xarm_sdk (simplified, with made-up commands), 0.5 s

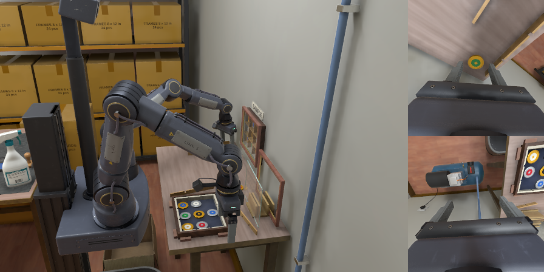R 399 -379 202, 0 0 -100, 0 100 0, 110. L 628 480 40, 15 9 -99, -51 86 0, 60. Base. Camera 179 -1153 876, 17 89 -43, 98 -18 1
right.set_servo_cartesian([399.1, -378.6, 202.3, -179.9, -0.1, 179.9])
right.set_gripper_position(850)
left.set_servo_cartesian([628.0, 479.6, 40.5, 179.8, 9.9, -149.2])
left.set_gripper_position(466)
base.move(0.0, 0.0, 0.0)

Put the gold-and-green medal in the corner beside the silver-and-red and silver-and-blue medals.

right.set_servo_cartesian([399.1, -378.5, 202.3, -180.0, -0.1, 179.9])
left.set_servo_cartesian([630.0, 478.8, 14.8, 179.8, 9.9, -149.2])
